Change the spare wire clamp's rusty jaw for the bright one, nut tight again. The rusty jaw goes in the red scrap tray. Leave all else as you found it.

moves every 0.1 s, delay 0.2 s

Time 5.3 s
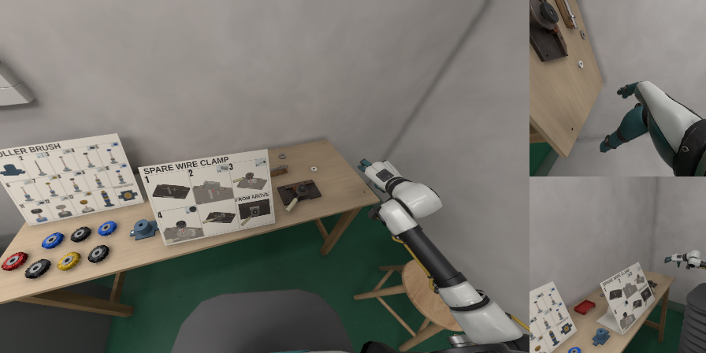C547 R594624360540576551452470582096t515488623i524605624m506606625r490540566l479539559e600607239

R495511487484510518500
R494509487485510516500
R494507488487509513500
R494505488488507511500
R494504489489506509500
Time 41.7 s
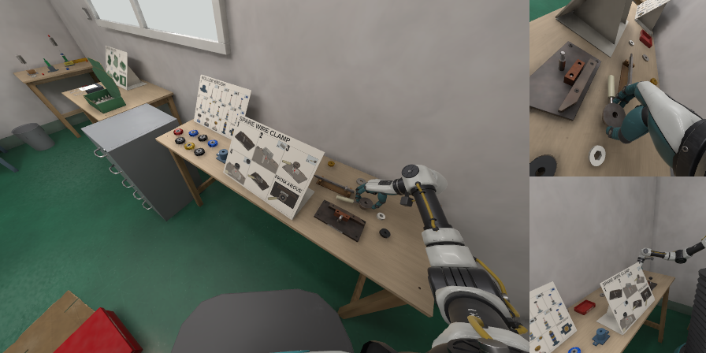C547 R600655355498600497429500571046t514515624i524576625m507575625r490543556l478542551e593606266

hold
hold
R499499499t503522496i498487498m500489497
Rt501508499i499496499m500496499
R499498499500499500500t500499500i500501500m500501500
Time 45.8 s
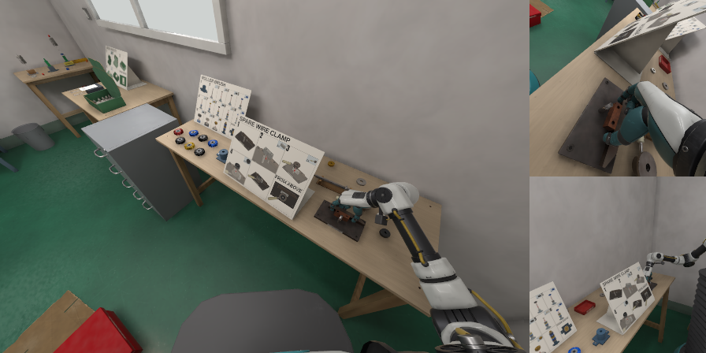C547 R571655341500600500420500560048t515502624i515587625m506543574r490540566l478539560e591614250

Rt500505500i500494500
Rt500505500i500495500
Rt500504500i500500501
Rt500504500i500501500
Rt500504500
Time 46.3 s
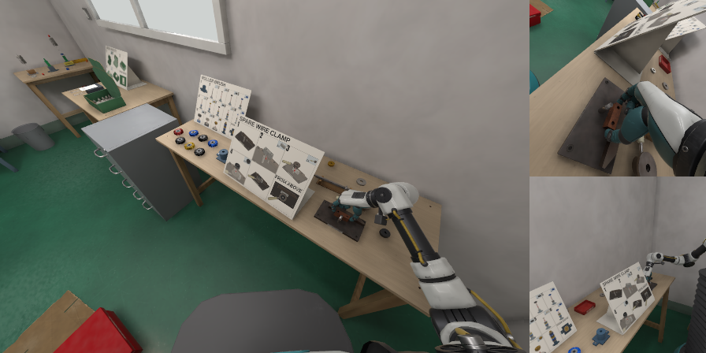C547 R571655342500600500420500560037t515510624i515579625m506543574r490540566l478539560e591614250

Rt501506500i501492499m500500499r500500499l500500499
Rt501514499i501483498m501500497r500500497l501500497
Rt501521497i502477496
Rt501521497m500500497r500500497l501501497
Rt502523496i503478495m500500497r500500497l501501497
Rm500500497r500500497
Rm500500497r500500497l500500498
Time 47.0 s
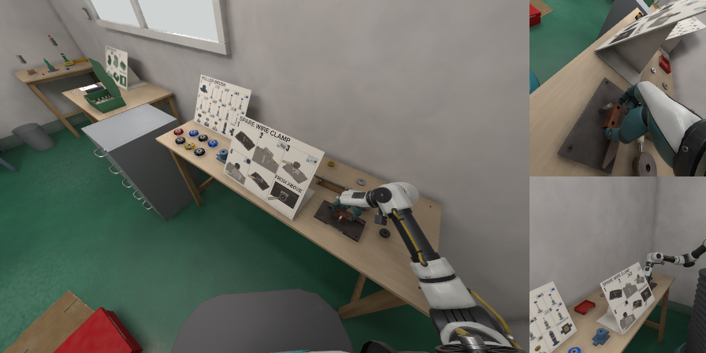C547 R571655341500600500420500560033t515513624i515578625m506543571r490540563l479539557e591614250

Rm500500497r500500497l500500498
hold
Rm500500497r500501498l500501498
R499494499
R499487499
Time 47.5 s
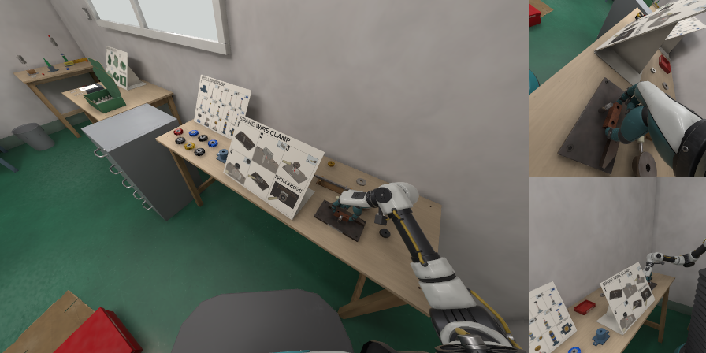C547 R571655341500600500420500560033t515513624i516578625m506543567r490540559l479540553e591614250

R499478499m500501498r499501499l500501499
R499471499
R500466500
R503463501500501500500m500501499r500501499
R513468503500504500500
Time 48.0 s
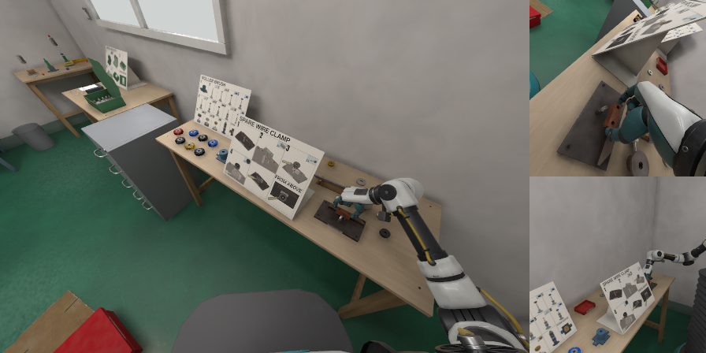C547 R571648341500600500420500560033t515513624i516578625m506544563r490541557l478541551e595611250

R528478507500509500500
R542488510500513500500
R549493512500515500500
R551494512500516500500
R548494512500515500500
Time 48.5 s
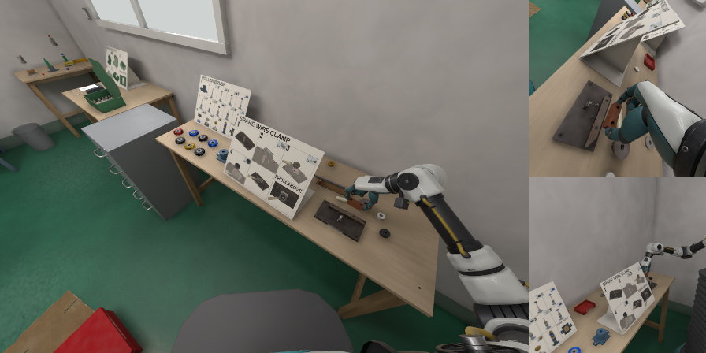C547 R581636344500600500426500568034t515513624i516578625m506545562r490542556l478542551e605599251

R539495509500512500500
R528496506500509499500
R516496503500506499500
R507497501
R501498500
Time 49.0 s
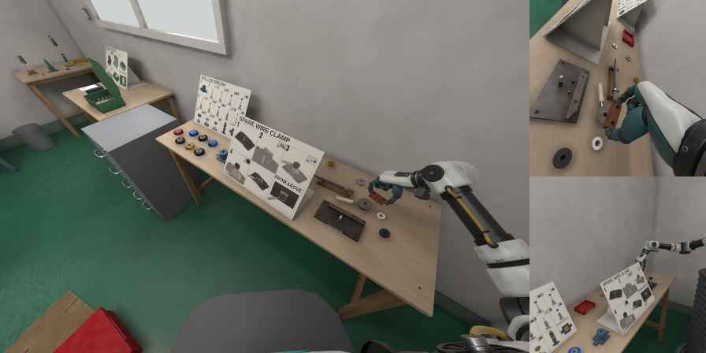C547 R602635349499600500443500582034t515513624i516578625m506545562r490542556l478542551e609591251

hold
hold
R499497499
R499493499e500496500
R499485499e499490500
R499476499e498483500
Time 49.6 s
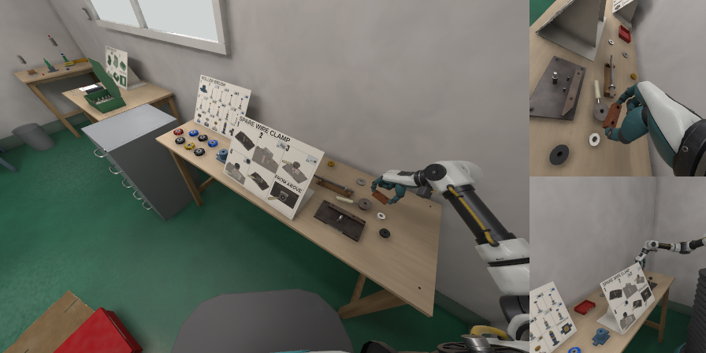C547 R604635350500600500445500584034t515513624i516578625m506545562r490542556l478542551e609591252

R499470499e498478501
R498471499e498478501
R498474499e497480501
R499477499e497481501
R499478500e497481501
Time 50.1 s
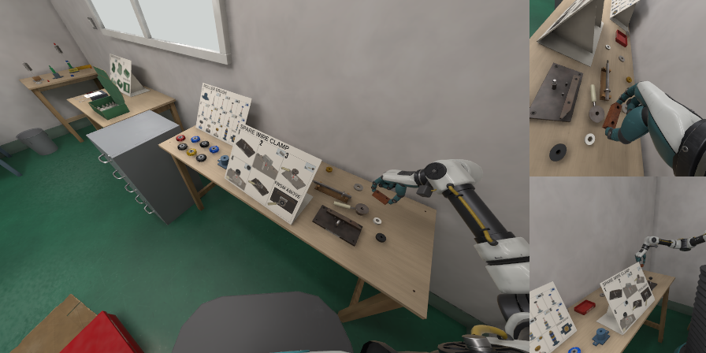C546 R604633352500600500445500584034t515513624i516578625m506545562r490542556l478542551e608592254

R499478500e497481501
R499478499e497480501
R499476499e498478500
R499478499e497479501
R499484499e497484501
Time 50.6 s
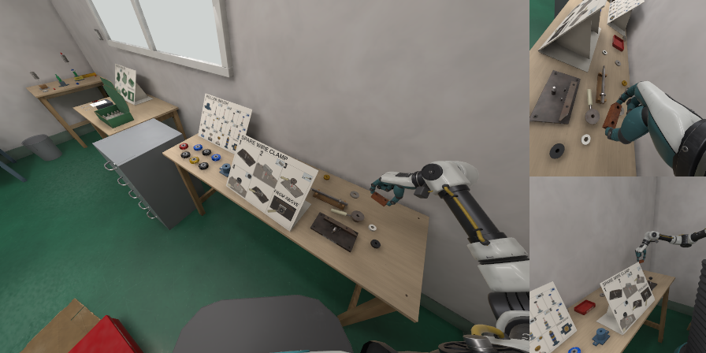C545 R604634354500600500445500584034t515513624i516578625m506545562r490542556l478542551e606594257

hold
R498499499
hold
hold
hold
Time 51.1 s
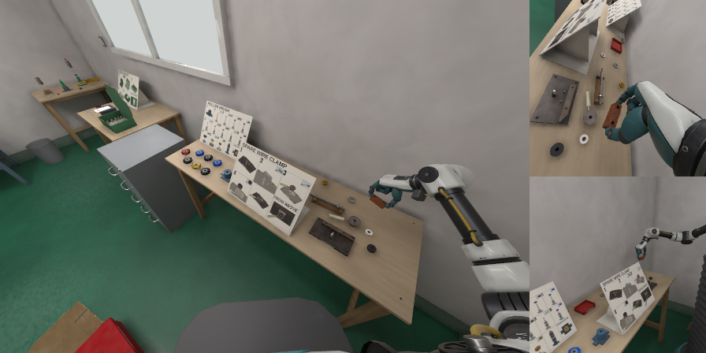C545 R604637355500600500445500584034t515513624i516578625m506545562r490542556l478542551e605596258

hold
B502500503
B507499509
B514499518
B521498527
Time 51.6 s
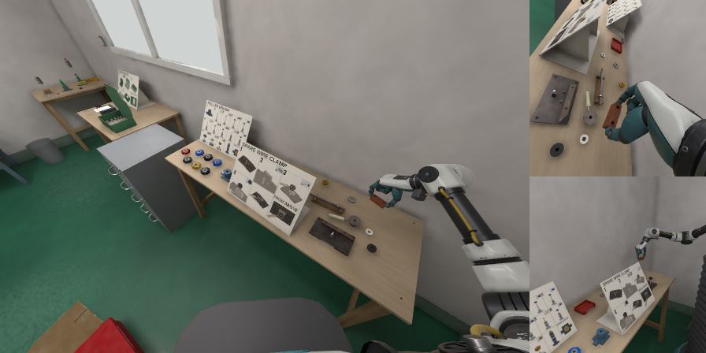C545 R604636355500600500445500584034t515513624i516578625m506545562r490542556l478542551e605596258

B528498535
B534498543
B539498549
B543498555
B547498560
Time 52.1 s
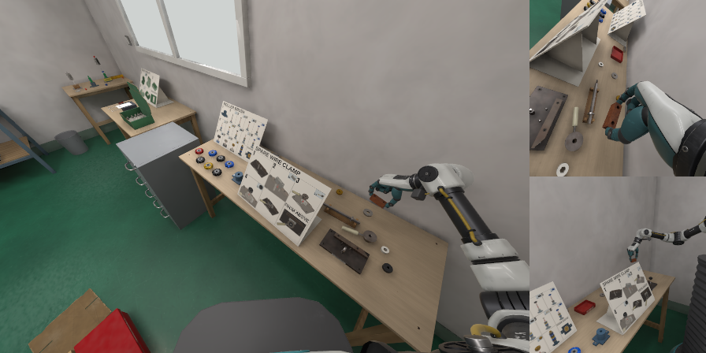C545 R604636355500600500445500584034t515513624i516578625m506545562r490542556l478542551e605596259

B550498564
B552497566
B552498567
B552498567
B551498566
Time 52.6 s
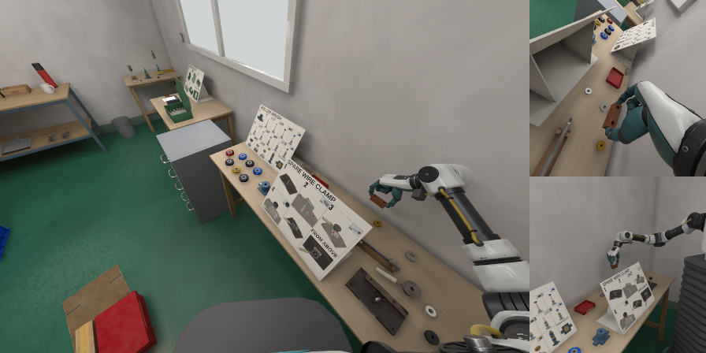C545 R603636355500600500445500584034t515513624i516578625m506545562r490542556l478542551e605596258

B549498562
B547498559
B543498555
Rt503523497i501478496r500501499 B538498549
B533498542
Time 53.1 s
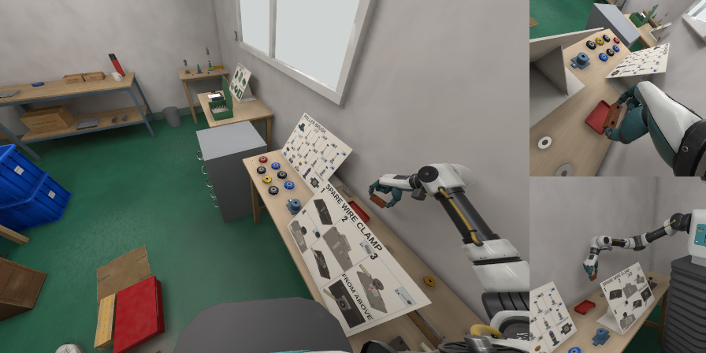C545 R603636354500600500445500584034t515513624i516578625m506545562r490542556l478542551e605596257

B527498534
B520498526
B513498517
Rt500522496 B506499508
hold
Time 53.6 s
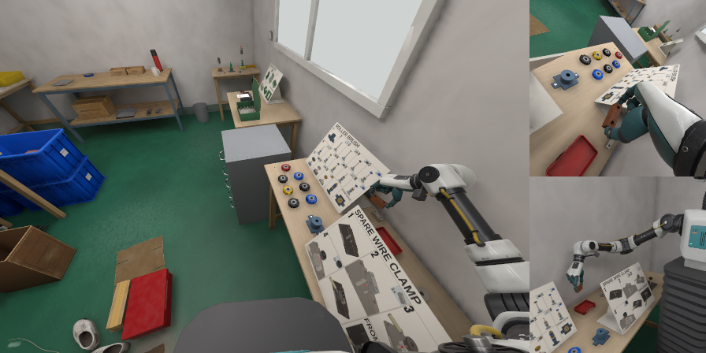C545 R604636354500600499445500584033t517513625i514578625m506545562r490543556l478542551e606595255

hold
hold
hold
hold
R504506494500501500500t499522496
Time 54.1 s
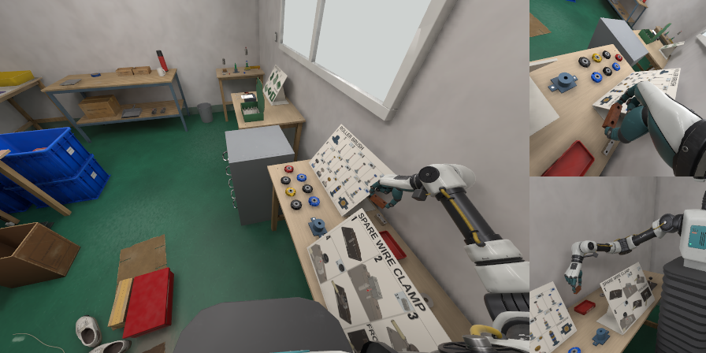C545 R604636355500600500445500584033t516513625i514578625m506545562r490543556l478542551e606595258

R510515487500502500500
R517526477500503500500
R522533472500504500500
R526539467500504500500
R527540467500504500500
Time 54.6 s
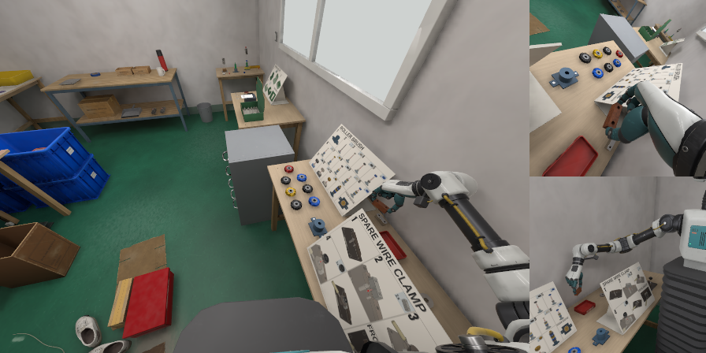C545 R607642350500600500447500585033t515513625i514578625m506545562r490543556l478542551e608593252

R526540468500504499500
R524537471500505499500
R518528477
R512519484500502500500
R505509492500501500500
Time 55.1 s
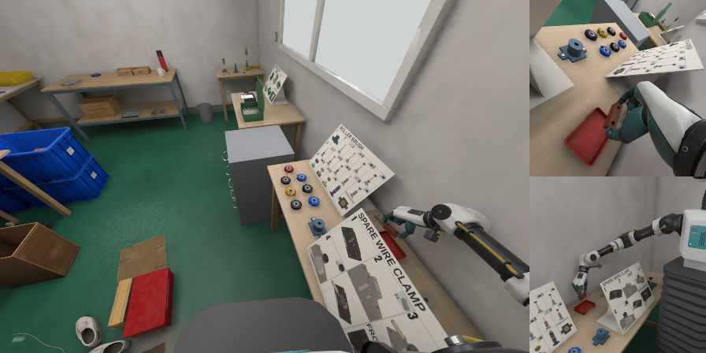C545 R620662336500600500454500589033t514513625i514578625m506545562r490543556l478542551e612588242

R501502496i504477495
R499498499
hold
hold
R499505500
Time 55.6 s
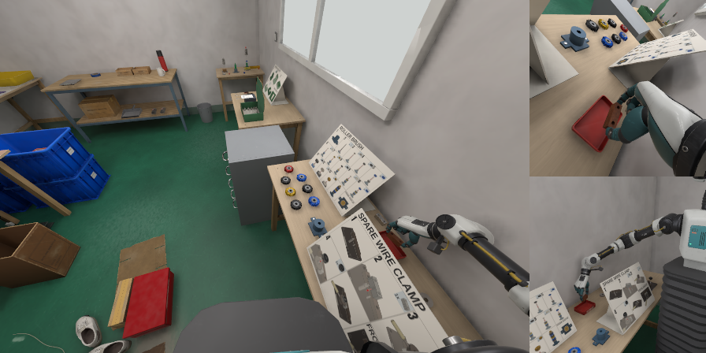C545 R624668331500600500455500590034t514513624i516578625m506545562r490543556l478542551e612588241

R499514501
R499525501
R499529502
R498528501
R498522501
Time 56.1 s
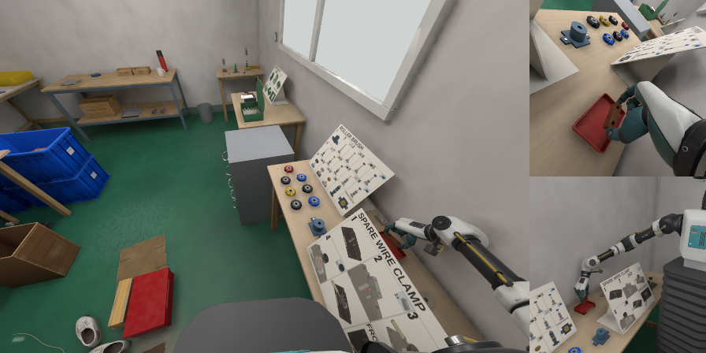C545 R624673332500600500455500590034t514513624i516578625m506545562r490543556l478542551e608595243

R498514500
R498508499
R499502499
hold
Rt503523496i501478496
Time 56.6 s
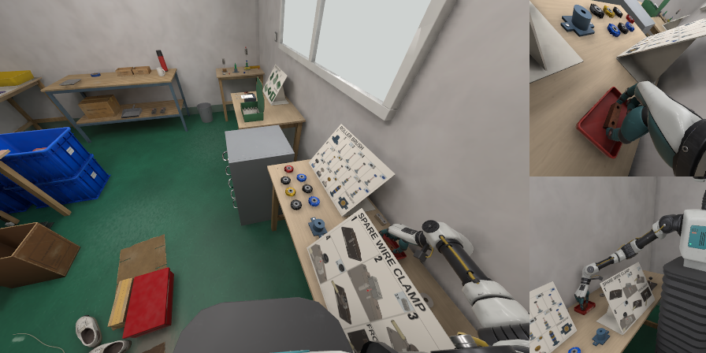C545 R624684332500600500455500590034t514513624i516578625m506545562r490543556l478542551e602604247

hold
hold
R499498500
hold
hold
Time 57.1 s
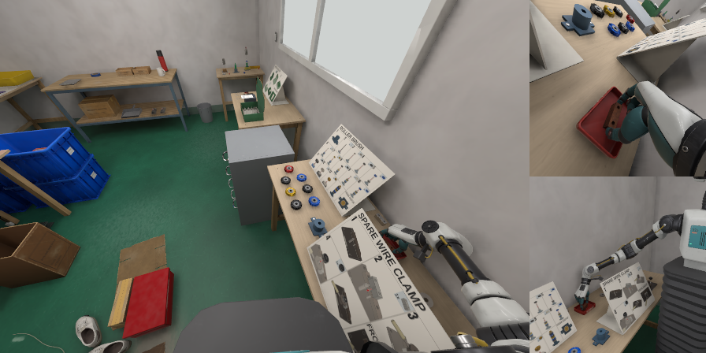C545 R624684332500600500455500589034t514513624i515578625m506545562r490543556l478542551e602604247

hold
R499499500t501514498i502486498
R499500499t500502500i500498500
Rt500498500i500502500
R499498499t500497500i500504500
R499491500t500493500i500508500m500499502r500499501l500499501
R500483499t500483499i500520499m500499506r500499502
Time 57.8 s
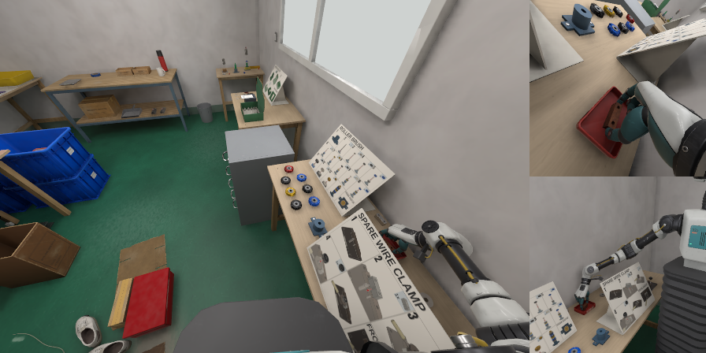C545 R624684332500600500455500590036t515512624i515580625m506545562r490543556l478542551e602604247

R504476497501501498500t500486500i500516500r500498506l500498505
R509474494502503496500t500492500i500509500m500500506r500499504l500499504
R514476491503505494500m500500506r500499503l501498504
R517481489503506493500i500498500r500500502l501499504
R516485489502506494500m500500503l501500504
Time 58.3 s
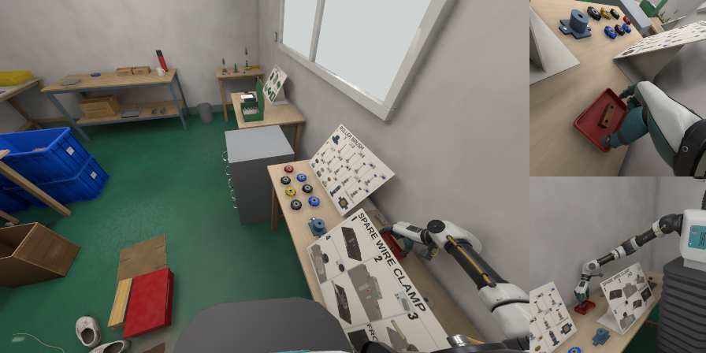C545 R626677331502600501457500590061t515496624i515599625m506544569r490541561l478540555e607598242

R511489492502504495500m500500502r500500502
R505493496r500500502
Rr500500502
Rr500500502
Rr500500502
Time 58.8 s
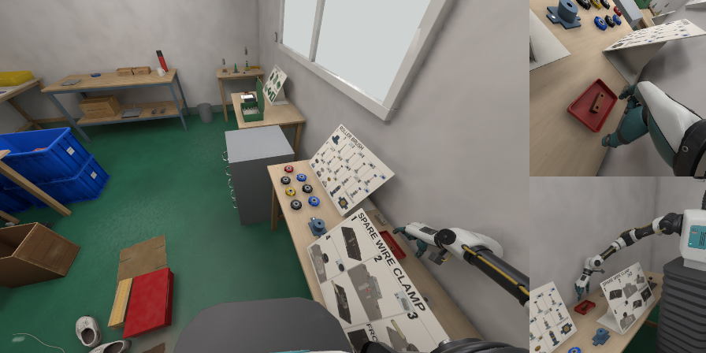C545 R633671327512599504464500593059t515496624i515597625m506544574r490541563l479539559e614584237

hold
B503501500
B511502501
B522504502
B533506503
B541508504
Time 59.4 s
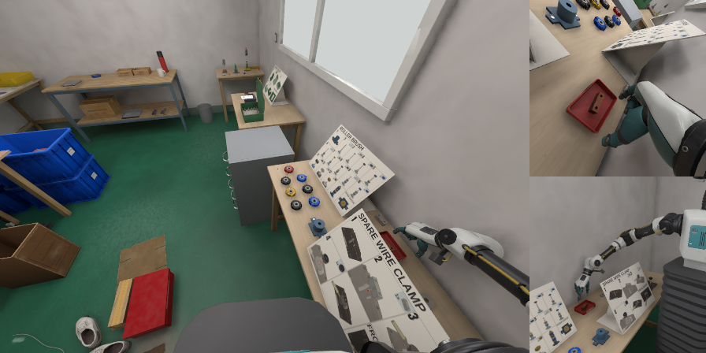C545 R633671328511599505464500593059t515496624i515597625m506544574r490541566l479539560e614584239

B544508504
B542508504
B537507504
B527505503
B515503502
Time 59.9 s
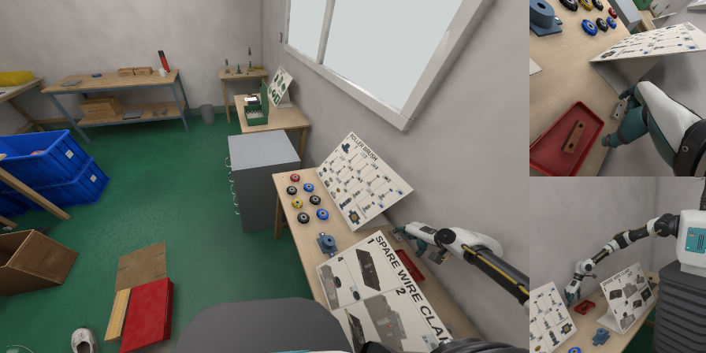C545 R633671327512599504464500593059t515496624i515597625m506544574r490541566l479539560e614584236

hold
hold
hold
hold
hold
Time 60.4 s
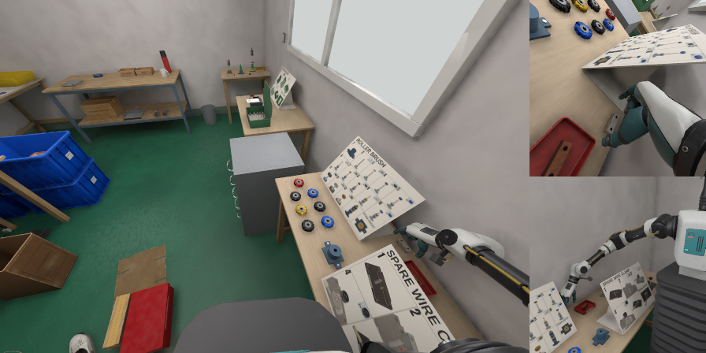C545 R634671326512599504464500593059t515496624i515597625m506544574r490541566l479539560e614583236

hold
hold
hold
hold
R502501502501502497500t500505500i500495500
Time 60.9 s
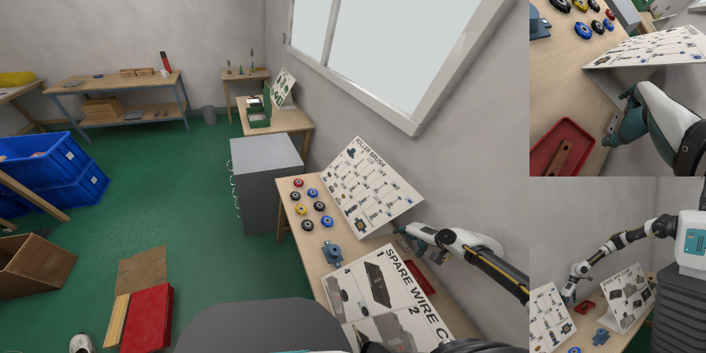C545 R633671327512599504464500593059t515496624i515597625m506544574r490541566l479539560e614584237

R506504505502503494500
R509507508503505492500i500495500
R511508509503505490500
R511510509503505490500t501509501i501491501m500500498r500500499l500500499
R511511508503505490500t500504500i500496500m500499500r500499500l500499500
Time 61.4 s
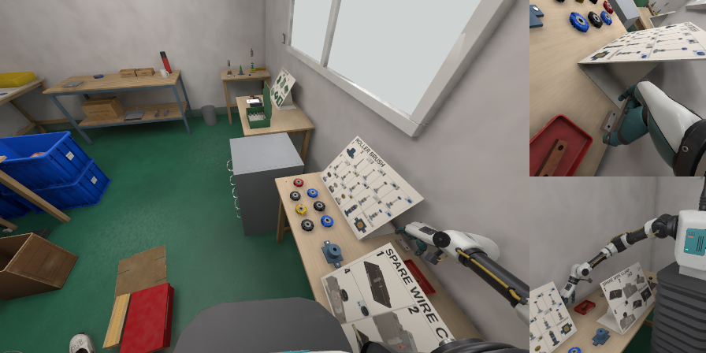C545 R636673329518598506467500594052t515501624i515592625m506544574r490541566l479539560e612589236

R507514505503503493500t501512500i501489500m500500498r500500498l500500498
R503517502502502496500t500497499i500504499m500500501r500500501l500500501
R500519501
R498518501l500500501
R498511500i500503500
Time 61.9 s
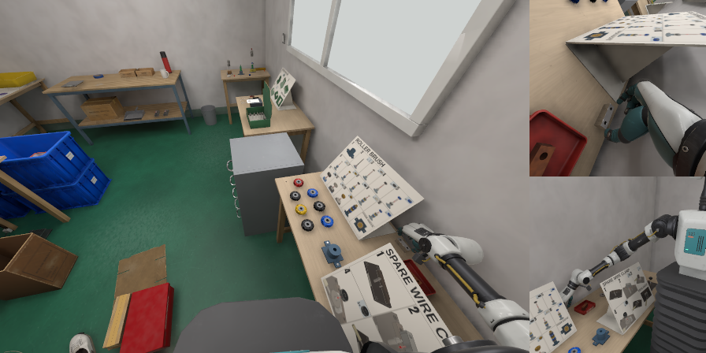C545 R641680332530595509473500596038t516510625i515583626m506544573r490540565l479539559e604602238

hold
hold
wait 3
Rt500507500i500494500
hold
Ri500494500
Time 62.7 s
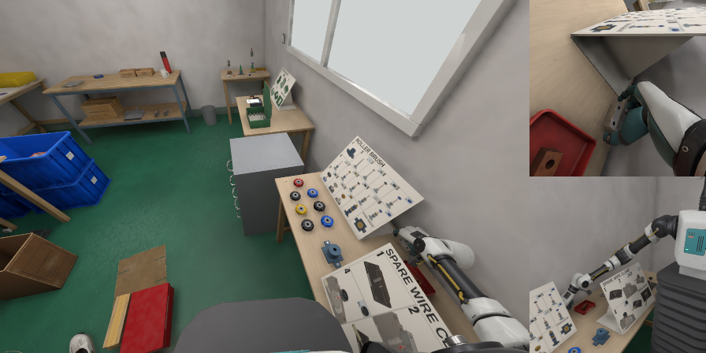C545 R641685332531595509474500596049t515503624i515590625m506544574r490540566l478539560e601606240

Rt500505500i500495500
Rt500505500i500495500
Ri500495500
Rt500499500i500495500
Rt500503500
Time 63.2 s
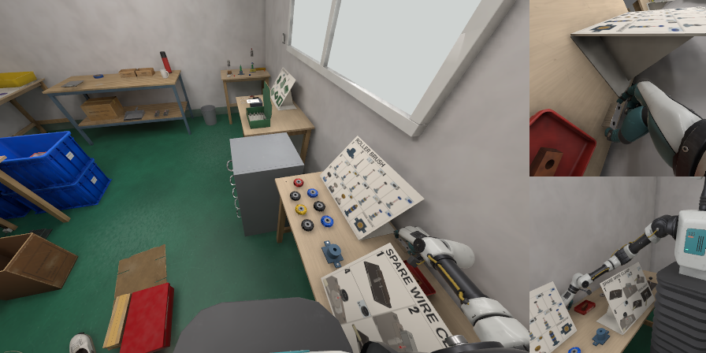C545 R641685332531595509474500596036t516512624i515581625m506544574r490540566l478539560e601606240

Rt500512499i501488499m500500497r500500497l501500498
Rt501522497i502481497
Rt501523497i502480497m500500497r500500497l501500497
Rt501524496i502478496m500500497r500500497
Rm500500497l501500497
Rm500500497r500500497
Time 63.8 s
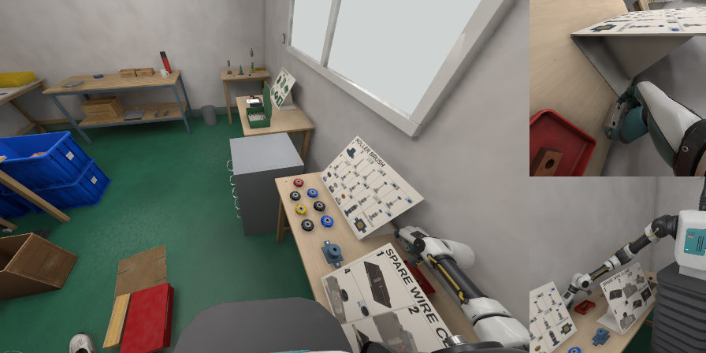C545 R641685332531595509474500596033t515513624i515579625m506544571r490540563l479539557e601606240

Rm500500497r500500497l500500498
R498497500m500500497l500500498
R498489500m500500497r500501497l500500498
R497481500
R496475499m500500497l500501498
R493475497499498501500m500501498r499501499
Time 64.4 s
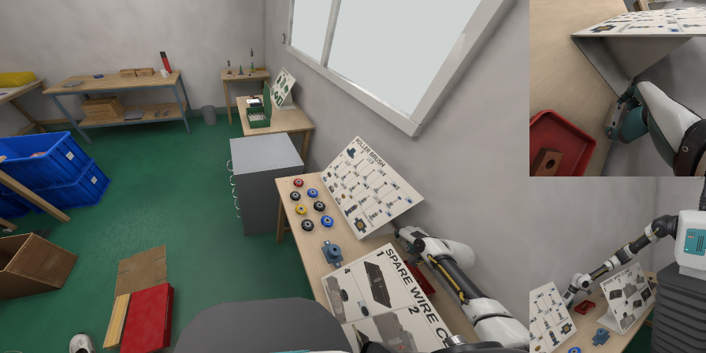C545 R641684332531595509474500597033t515514624i515579625m506544566r491540559l479539553e601606239

R488479494498495503500
R483484491496492505500
R478489488495489506500t502523496r500501499l500501499
R476491487495487507500
R475493486494486508500
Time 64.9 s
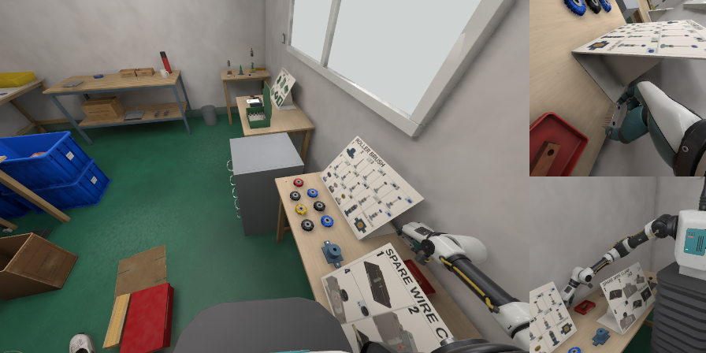C545 R637675330527596508468501595033t515514624i515579625m506545563r490541557l479540552e609595235

R475493486494487509500
R474492486494487509500
R474492487494487508500
R474492487494486508500
R474492487495486509500
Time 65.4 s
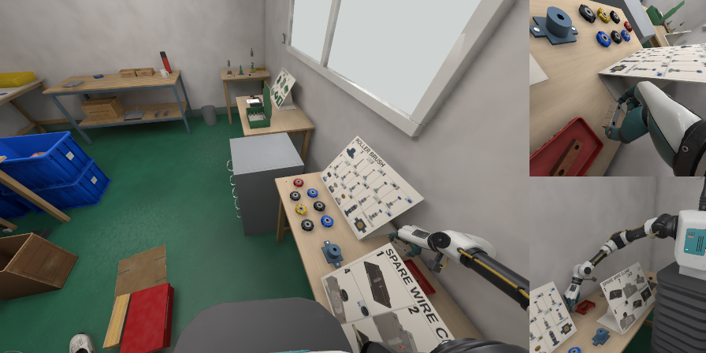C545 R625672323513599504448504585033t516514624i515579625m506545563r490542556l478541551e615581236

R474491489495486508500
R475490492495486507500
R474487501497486505500
R474483509499485504500
R474478519502485501500
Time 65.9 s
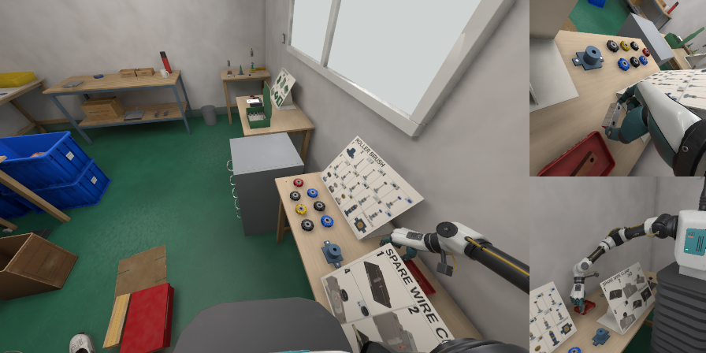C545 R613670318501600497429503571033t516514624i515579625m506545563r490542556l478541551e616578238

R475477524503485500500
R479480522503488499500
R485485516502492499500
R492491508501496499500
R496495503501498500500
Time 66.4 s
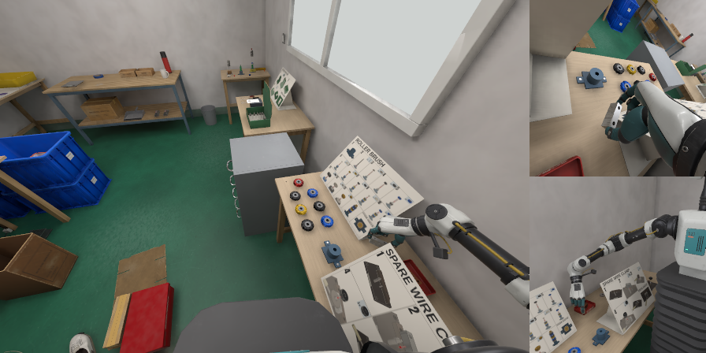C545 R601661326499600499414500551033t516514624i515579625m506545563r490542556l478541551e613587242

R499498499
hold
hold
B498500496
B491500485
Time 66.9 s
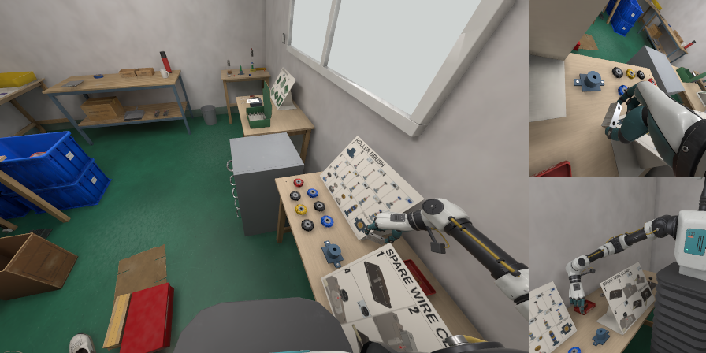C545 R599659328500600500412500548033t516514624i515579625m506545563r490542556l478541551e612589243

B482500470
B472501454
B464502441
B459502432
B457502427
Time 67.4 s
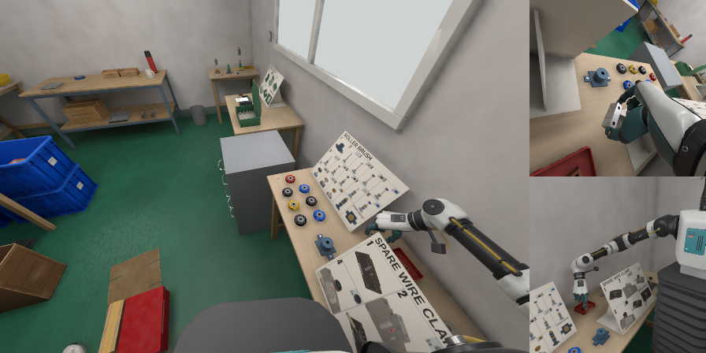C545 R599659327500600499412500548033t516514624i515579625m506545563r490542556l478541551e612588240

B457502427
B458502430
B464502439
B471502451
B480501466
